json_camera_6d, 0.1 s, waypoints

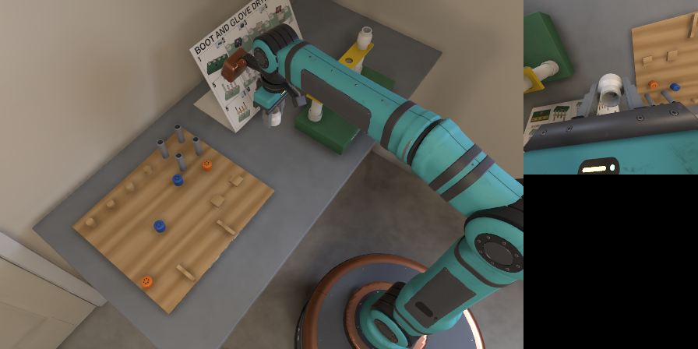R 30 -153 985, -1 51 86, -61 68 -41, 41. Base. Camera 989, 0 -50 -87
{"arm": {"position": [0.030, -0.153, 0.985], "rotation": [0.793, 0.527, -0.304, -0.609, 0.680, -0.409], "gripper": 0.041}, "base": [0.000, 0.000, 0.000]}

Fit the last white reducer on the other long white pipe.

{"arm": {"position": [0.063, -0.188, 0.992], "rotation": [0.794, 0.530, -0.297, -0.608, 0.687, -0.397], "gripper": 0.031}, "base": [0.000, 0.000, 0.000]}
